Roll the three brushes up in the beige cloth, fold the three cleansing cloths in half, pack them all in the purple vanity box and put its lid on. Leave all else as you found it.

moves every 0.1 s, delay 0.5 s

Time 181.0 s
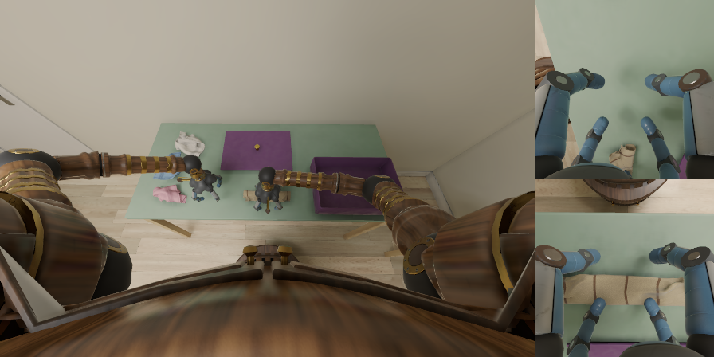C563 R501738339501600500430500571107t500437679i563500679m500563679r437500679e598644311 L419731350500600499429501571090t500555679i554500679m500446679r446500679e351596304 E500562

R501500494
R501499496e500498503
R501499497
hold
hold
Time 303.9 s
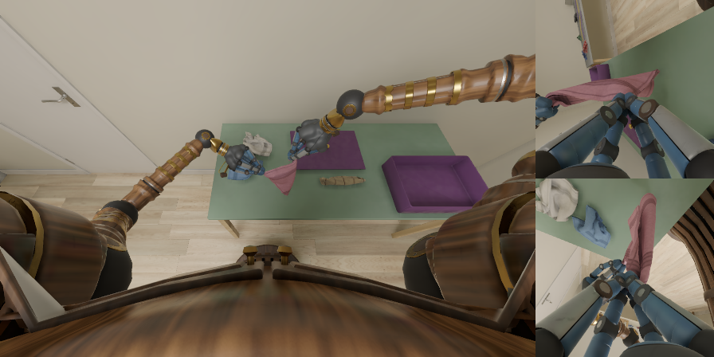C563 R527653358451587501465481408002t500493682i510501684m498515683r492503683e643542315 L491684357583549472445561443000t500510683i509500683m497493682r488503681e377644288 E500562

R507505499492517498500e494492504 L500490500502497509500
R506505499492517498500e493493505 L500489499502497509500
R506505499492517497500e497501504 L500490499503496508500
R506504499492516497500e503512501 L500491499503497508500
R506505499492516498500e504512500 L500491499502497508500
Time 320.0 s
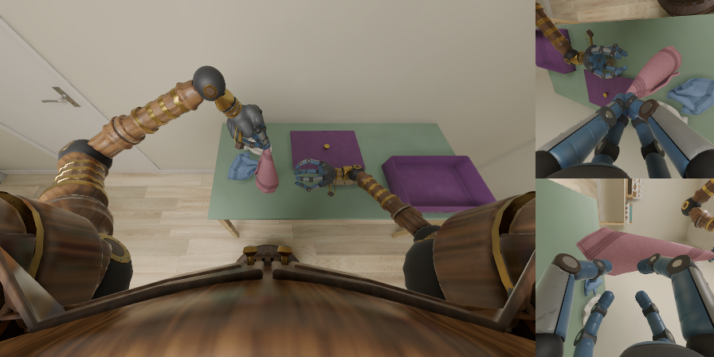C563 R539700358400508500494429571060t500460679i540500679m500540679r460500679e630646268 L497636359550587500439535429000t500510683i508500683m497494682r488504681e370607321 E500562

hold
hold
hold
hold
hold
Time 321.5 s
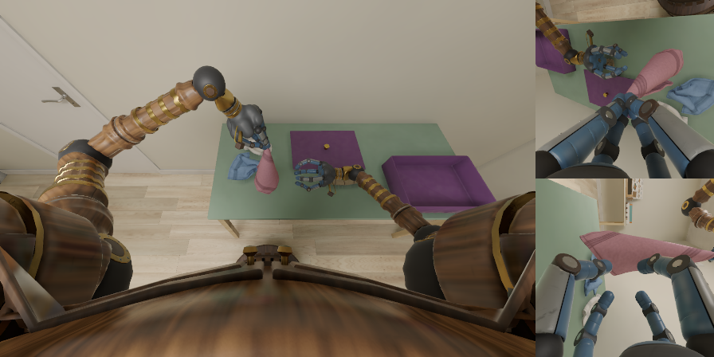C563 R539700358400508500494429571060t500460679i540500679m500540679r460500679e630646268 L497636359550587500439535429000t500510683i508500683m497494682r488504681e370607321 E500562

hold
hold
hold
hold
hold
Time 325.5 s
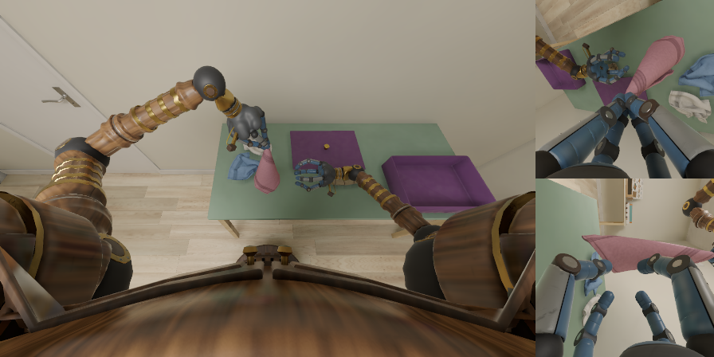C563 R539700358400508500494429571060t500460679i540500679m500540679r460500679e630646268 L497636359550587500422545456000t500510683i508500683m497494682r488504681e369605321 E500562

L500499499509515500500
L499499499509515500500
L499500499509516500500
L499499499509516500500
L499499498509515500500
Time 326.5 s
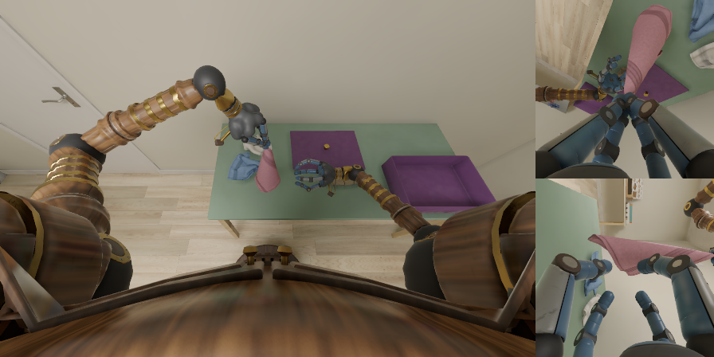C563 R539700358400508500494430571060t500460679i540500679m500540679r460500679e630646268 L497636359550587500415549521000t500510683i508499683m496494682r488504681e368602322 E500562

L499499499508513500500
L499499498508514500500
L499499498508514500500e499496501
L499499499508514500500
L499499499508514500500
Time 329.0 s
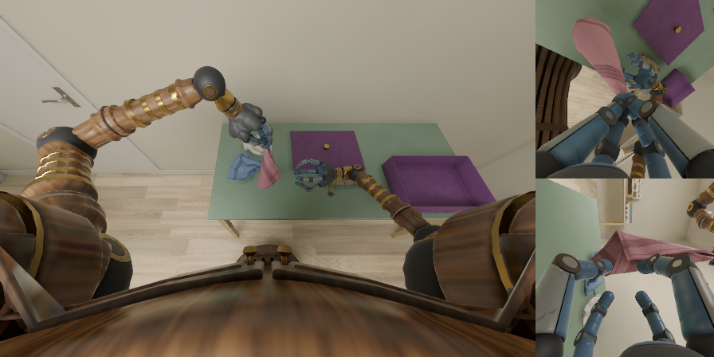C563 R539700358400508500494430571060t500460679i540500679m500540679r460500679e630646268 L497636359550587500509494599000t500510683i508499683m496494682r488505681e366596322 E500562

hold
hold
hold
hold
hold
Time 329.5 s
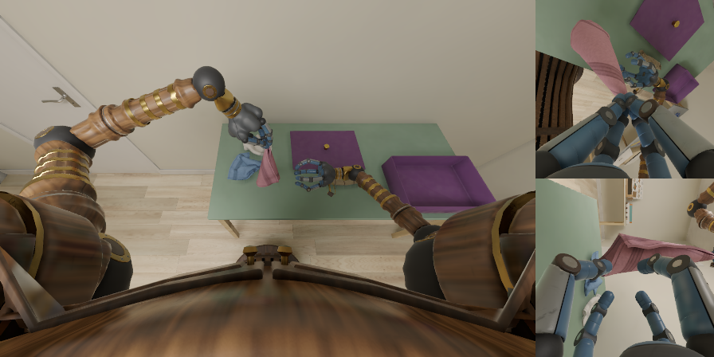C563 R539700358400508500494430571060t500460679i540500679m500540679r460500679e630646268 L497636359550586500515491599000t500510683i508499683m496494682r488505681e366596322 E500562

hold
hold
hold
hold
hold
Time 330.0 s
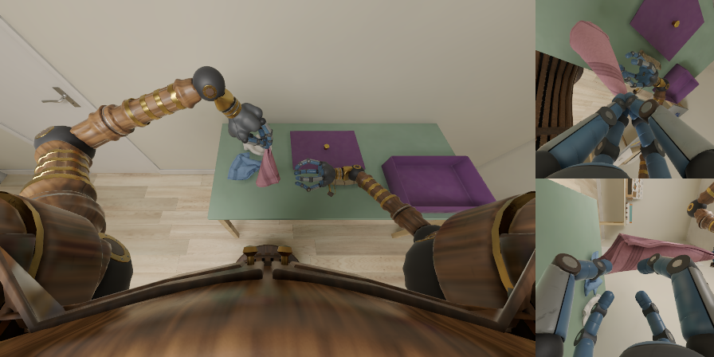C563 R539700358400508500494429571060t500460679i540500679m500540679r460500679e630646268 L497636359550586500515491599000t500510683i508499683m496494682r488505681e366596322 E500562

hold
hold
hold
hold
hold
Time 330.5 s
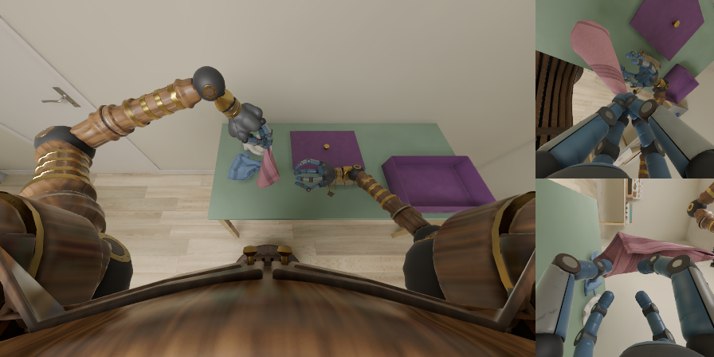C563 R539700358400508500494429571060t500460679i540500679m500540679r460500679e630646268 L497636359550586500515491599000t500510683i508499683m496494682r488505681e366596322 E500562

hold
hold
hold
hold
hold
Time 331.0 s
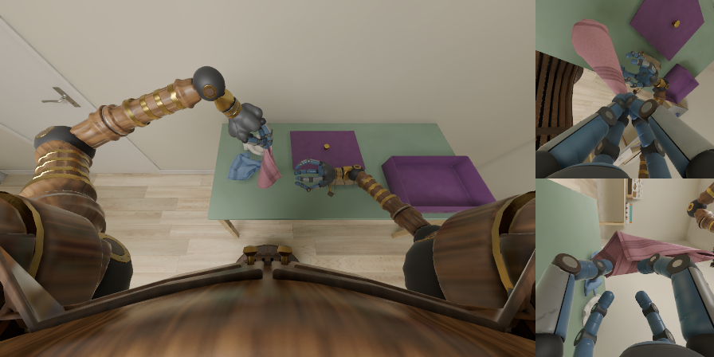C563 R539700358400508500494429571060t500460679i540500679m500540679r460500679e630646268 L497636359550586500515491599000t500510683i508499683m496494682r488505681e366596322 E500562

hold
hold
hold
hold
hold
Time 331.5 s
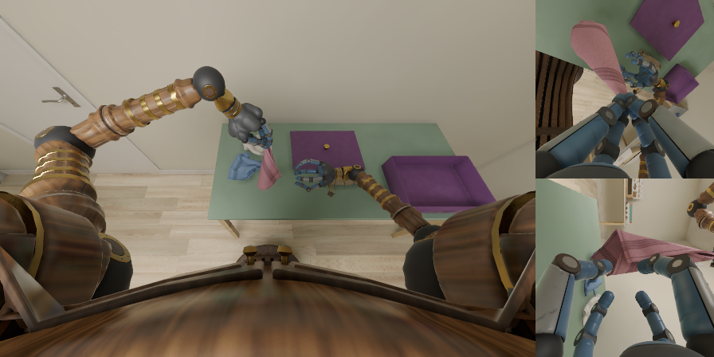C563 R539700358400508500494429571060t500460679i540500679m500540679r460500679e630646268 L497636359550586500515491599000t500510683i508499683m496494682r488505681e366596322 E500562

hold
hold
hold
hold
hold
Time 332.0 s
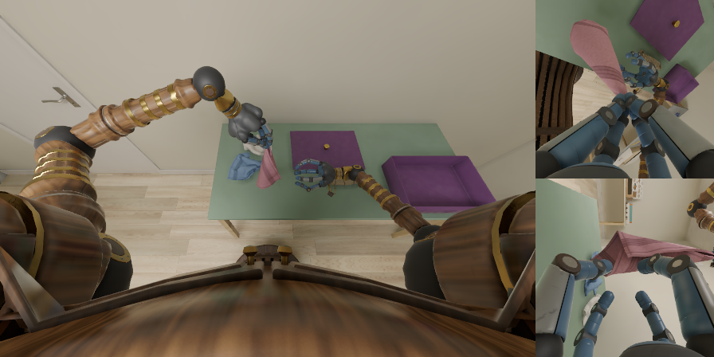C563 R539700358400508500494429571060t500460679i540500679m500540679r460500679e630646268 L497636359550586500515491599000t500510683i508499683m496494682r488505681e366596322 E500562

hold
hold
hold
hold
hold
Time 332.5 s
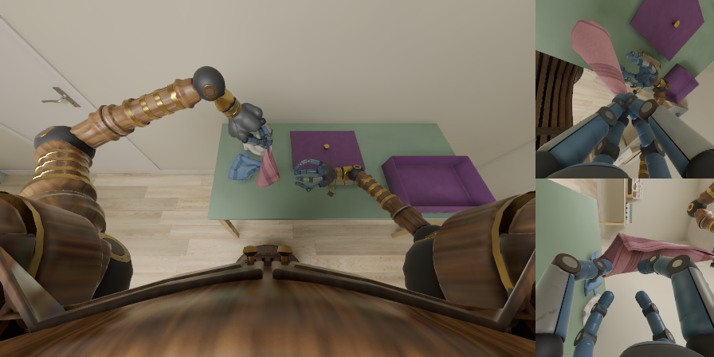C563 R539700358400508500494429571060t500460679i540500679m500540679r460500679e630646268 L497636359550586500515491599000t500510683i508499683m496494682r488505681e366596322 E500562

hold
hold
hold
hold
hold
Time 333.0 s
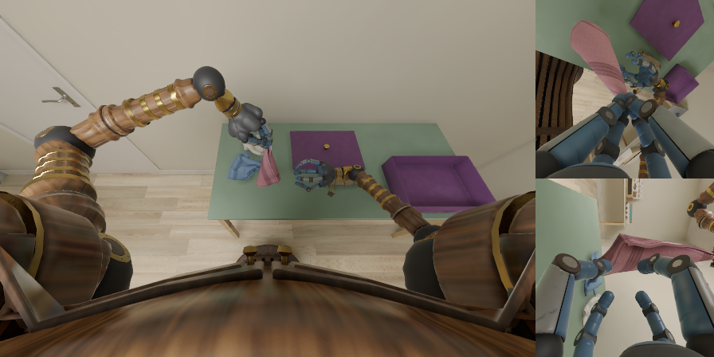C563 R539700358400508500494429571060t500460679i540500679m500540679r460500679e630646268 L497636359550586500515491599000t500510683i508499683m496494682r488505681e366596322 E500562

hold
hold
hold
hold
hold
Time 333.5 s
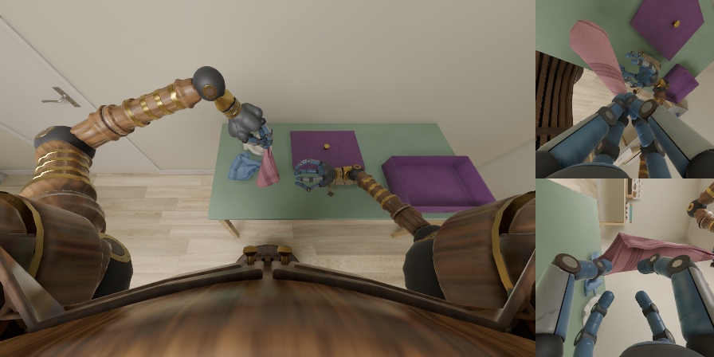C563 R539700358400508500494429571060t500460679i540500679m500540679r460500679e630646268 L497636359550586500515491599000t500510683i508499683m496494682r488505681e366596322 E500562

hold
hold
hold
hold
hold
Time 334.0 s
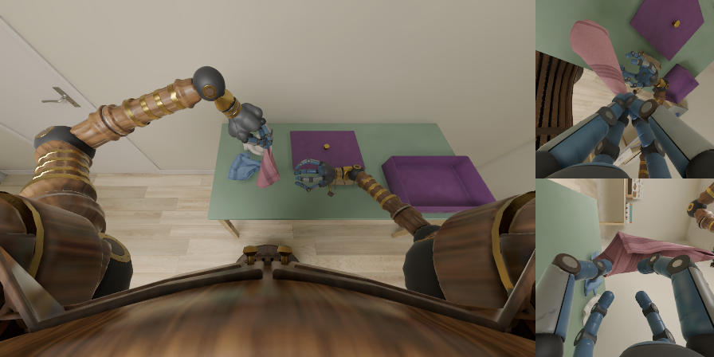C563 R539700358400508500494429571060t500460679i540500679m500540679r460500679e630646268 L497636359550586500515491599000t500510683i508499683m496494682r488505681e366596322 E500562

hold
hold
hold
hold
hold
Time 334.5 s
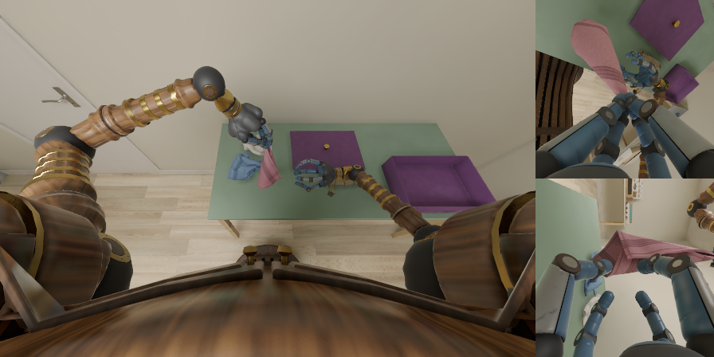C563 R539700358400508500494429571060t500460679i540500679m500540679r460500679e630646268 L497636359550586500515491599000t500510683i508499683m496494682r488505681e366596322 E500562

hold
hold
hold
hold
hold
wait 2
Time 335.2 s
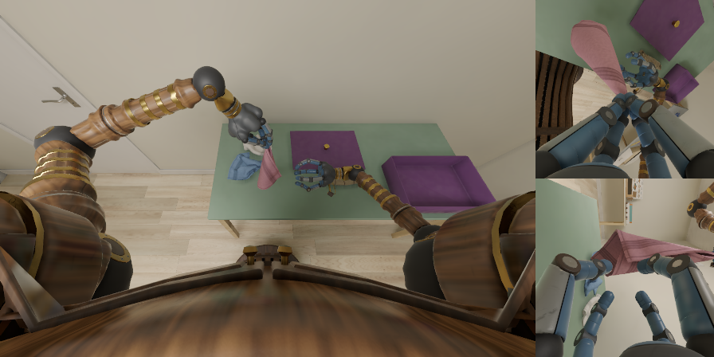C563 R539700358400508500494429571060t500460679i540500679m500540679r460500679e630646268 L497636359550586500515491599000t500510683i508499683m496494682r488505681e366596322 E500562

hold
hold
hold
hold
hold
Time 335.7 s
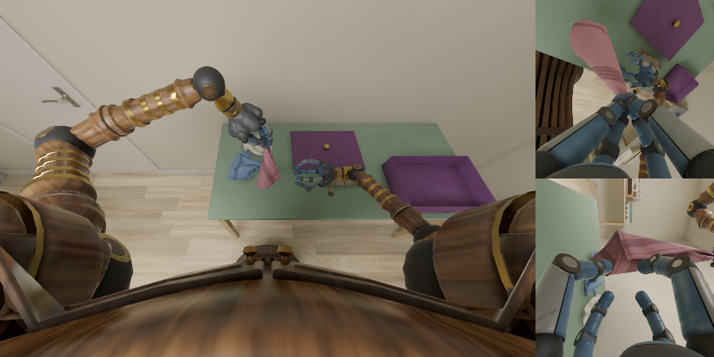C563 R539700358400508500494429571060t500460679i540500679m500540679r460500679e630646268 L497636359550586500515491599000t500510683i508499683m496494682r488505681e366596322 E500562

hold
hold
hold
hold
hold
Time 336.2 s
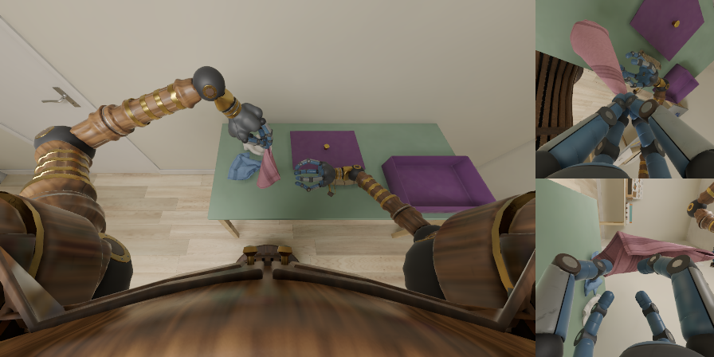C563 R539700358400508500494429571060t500460679i540500679m500540679r460500679e630646268 L497636359550586500515491599000t500510683i508499683m496494682r488505681e366596322 E500562

hold
hold
hold
hold
hold
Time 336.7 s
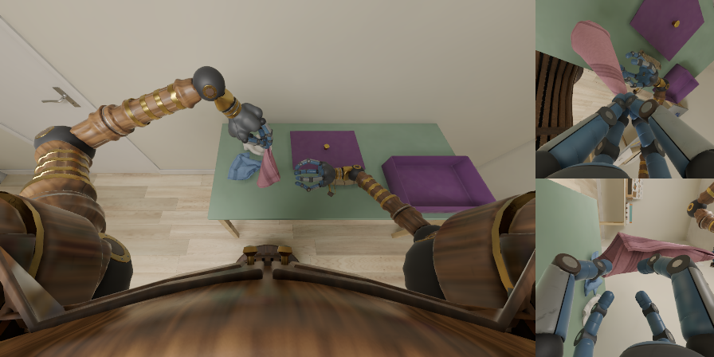C563 R539700358400508500494429571060t500460679i540500679m500540679r460500679e630646268 L497636359550586500515491599000t500510683i508499683m496494682r488505681e366596322 E500562

hold
hold
hold
hold
hold
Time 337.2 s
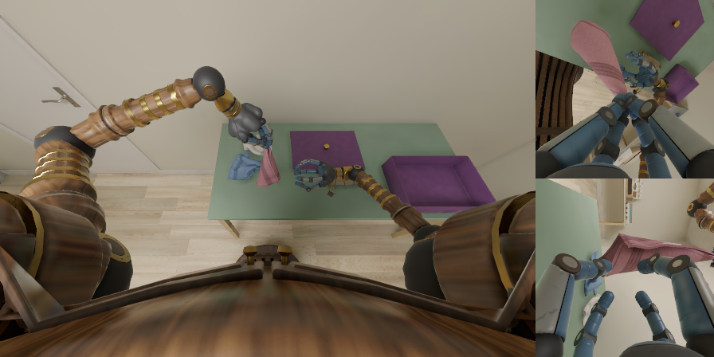C563 R539700358400508500494429571060t500460679i540500679m500540679r460500679e630646268 L497636359550586500515491599000t500510683i508499683m496494682r488505681e366596322 E500562

hold
hold
hold
hold
hold
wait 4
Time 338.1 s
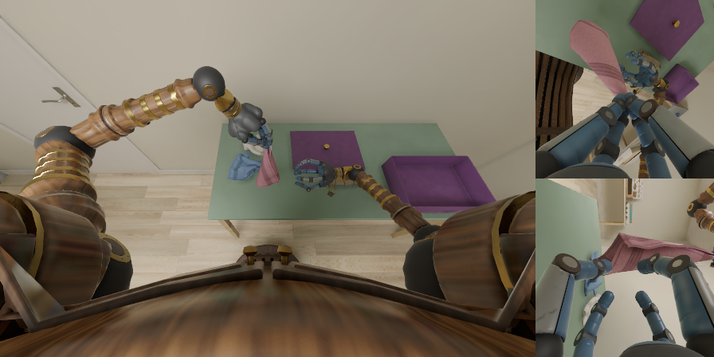C563 R539700358400508500494429571060t500460679i540500679m500540679r460500679e630646268 L497636359550586500515491599000t500510683i508499683m496494682r488505681e366596322 E500562

hold
hold
hold
hold
hold
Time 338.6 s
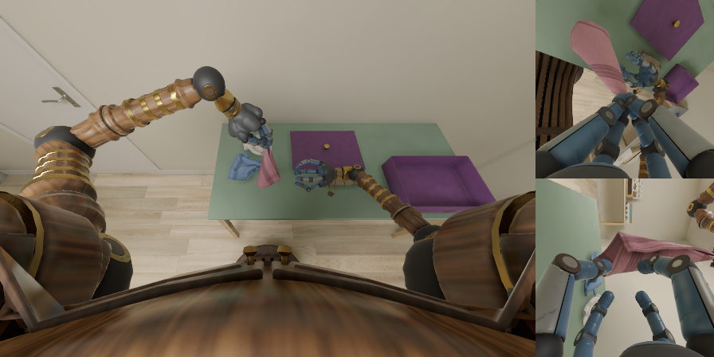C563 R539700358400508500494429571060t500460679i540500679m500540679r460500679e630646268 L497636359550586500515491599000t500510683i508499683m496494682r488505681e366596322 E500562

hold
hold
hold
hold
hold
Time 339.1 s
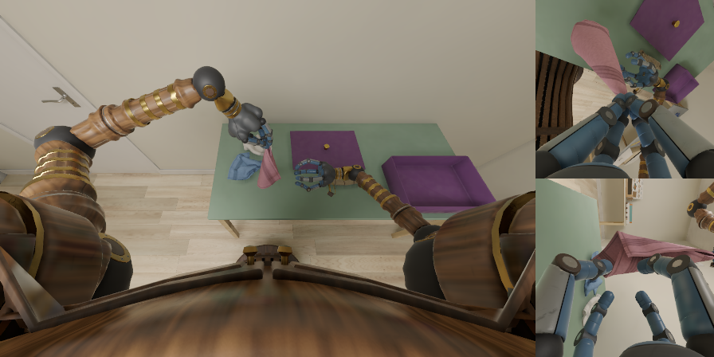C563 R539700358400508500494429571060t500460679i540500679m500540679r460500679e630646268 L497636359550586500515491599000t500510683i508499683m496494682r488505681e366596322 E500562

hold
hold
hold
hold
hold
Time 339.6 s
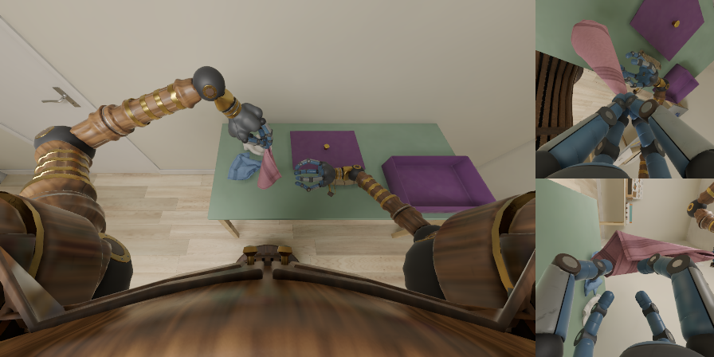C563 R539700358400508500494429571060t500460679i540500679m500540679r460500679e630646268 L497636359550586500515491599000t500510683i508499683m496494682r488505681e366596322 E500562

hold
hold
hold
hold
hold
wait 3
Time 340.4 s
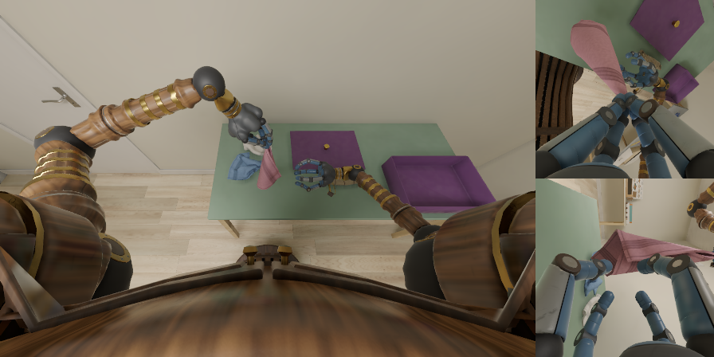C563 R539700358400508500494429571060t500460679i540500679m500540679r460500679e630646268 L497636359550586500515491599000t500510683i508499683m496494682r488505681e366596322 E500562

hold
hold
hold
hold
hold
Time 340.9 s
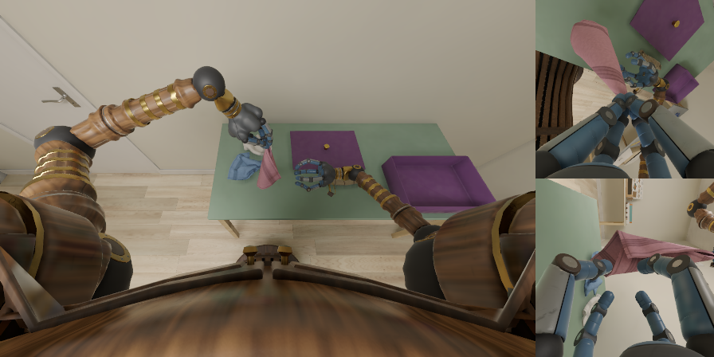C563 R539700358400508500494429571060t500460679i540500679m500540679r460500679e630646268 L497636359550586500515491599000t500510683i508499683m496494682r488505681e366596322 E500562

hold
hold
hold
hold
hold
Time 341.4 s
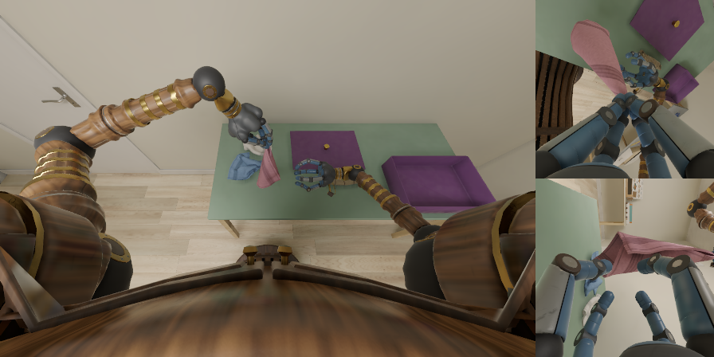C563 R539700358400508500494429571060t500460679i540500679m500540679r460500679e630646268 L497636359550586500515491599000t500510683i508499683m496494682r488505681e366596322 E500562

hold
hold
hold
hold
hold
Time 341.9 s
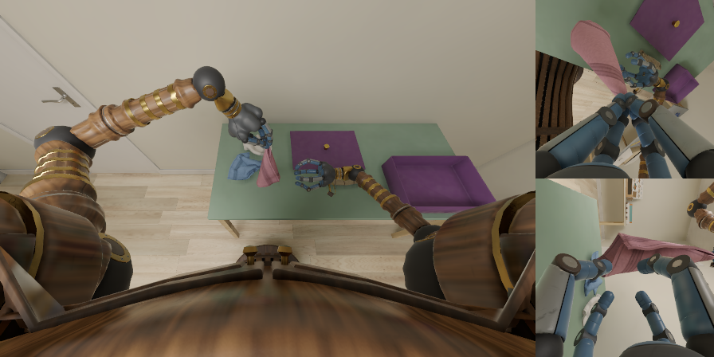C563 R539700358400508500494429571060t500460679i540500679m500540679r460500679e630646268 L497636359550586500515491599000t500510683i508499683m496494682r488505681e366596322 E500562

hold
hold
hold
hold
hold
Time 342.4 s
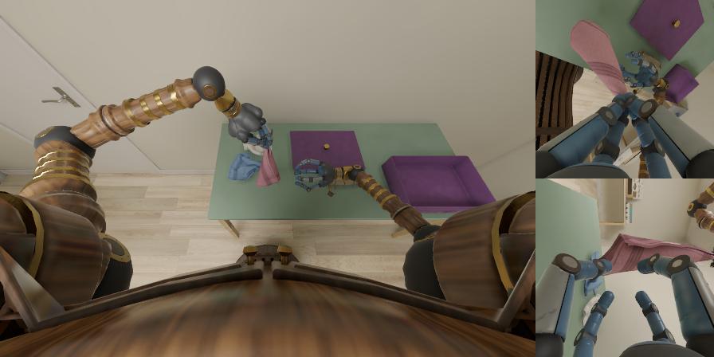C563 R539700358400508500494429571060t500460679i540500679m500540679r460500679e630646268 L497636359550586500515491599000t500510683i508499683m496494682r488505681e366596322 E500562

hold
hold
hold
hold
hold
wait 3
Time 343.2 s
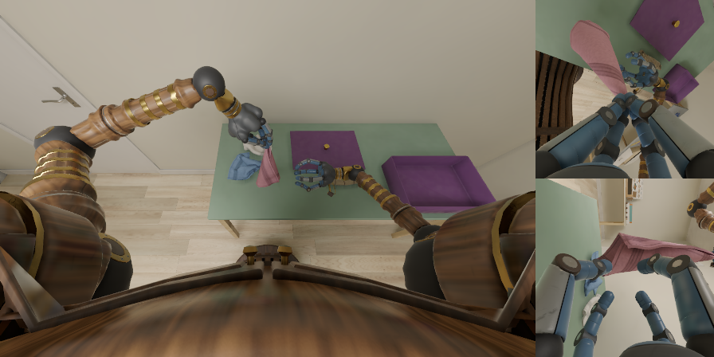C563 R539700358400508500494429571060t500460679i540500679m500540679r460500679e630646268 L497636359550586500515491599000t500510683i508499683m496494682r488505681e366596322 E500562

hold
hold
hold
hold
hold
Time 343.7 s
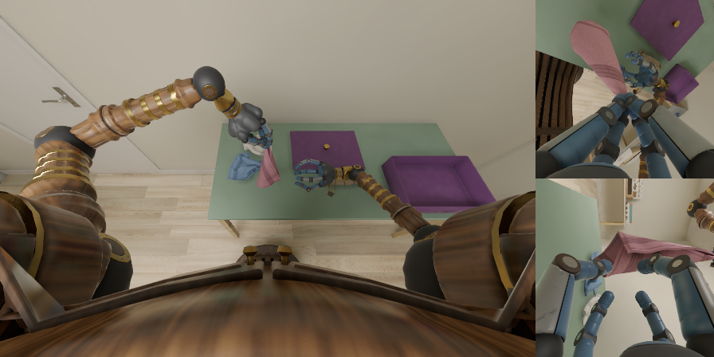C563 R539700358400508500494429571060t500460679i540500679m500540679r460500679e630646268 L497636359550586500515491599000t500510683i508499683m496494682r488505681e366596322 E500562

hold
hold
hold
hold
hold
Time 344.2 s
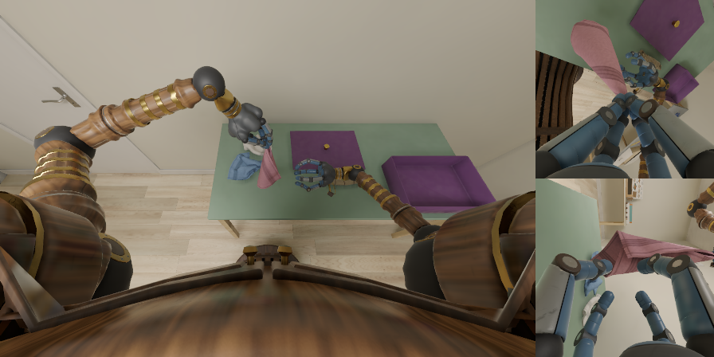C563 R539700358400508500494429571060t500460679i540500679m500540679r460500679e630646268 L497636359550586500515491599000t500510683i508499683m496494682r488505681e366596322 E500562

hold
hold
hold
hold
hold
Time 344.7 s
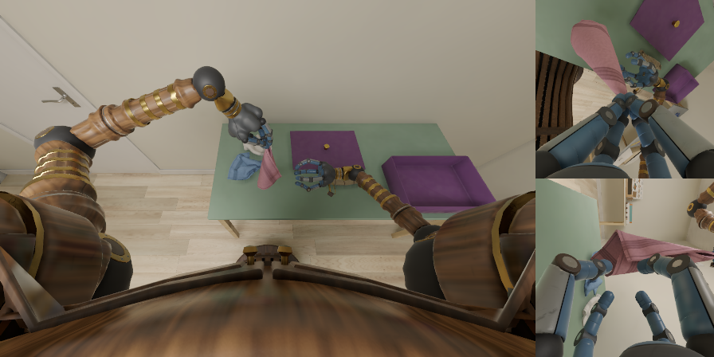C563 R539700358400508500494429571060t500460679i540500679m500540679r460500679e630646268 L497636359550586500515491599000t500510683i508499683m496494682r488505681e366596322 E500562

hold
hold
hold
hold
hold
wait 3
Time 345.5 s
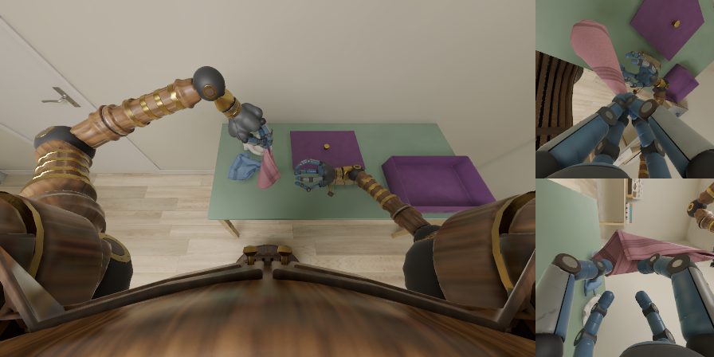C563 R539700358400508500494429571060t500460679i540500679m500540679r460500679e630646268 L497636359550586500515491599000t500510683i508499683m496494682r488505681e366596322 E500562

hold
hold
hold
hold
hold
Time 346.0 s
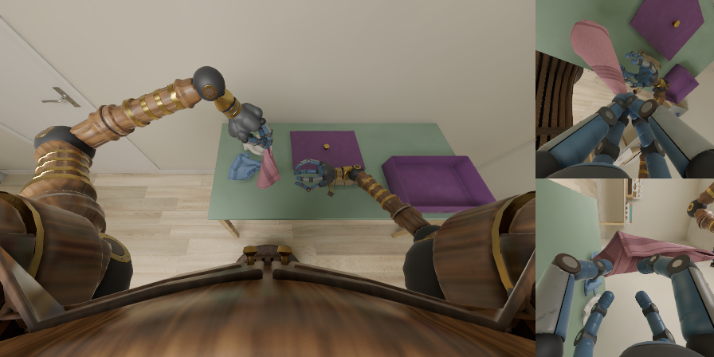C563 R539700358400508500494429571060t500460679i540500679m500540679r460500679e630646268 L497636359550586500515491599000t500510683i508499683m496494682r488505681e366596322 E500562

hold
hold
hold
hold
hold
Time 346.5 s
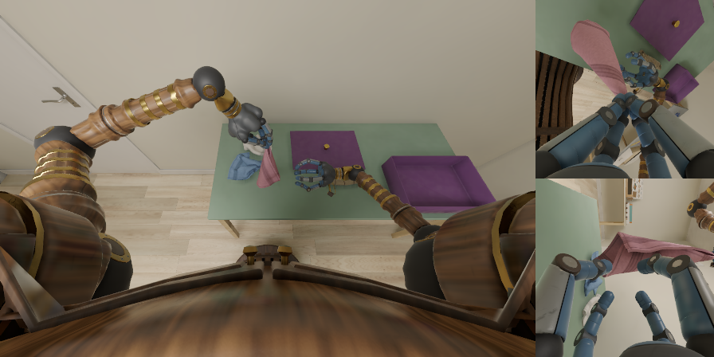C563 R539700358400508500494429571060t500460679i540500679m500540679r460500679e630646268 L497636359550586500515491599000t500510683i508499683m496494682r488505681e366596322 E500562

hold
hold
hold
hold
hold
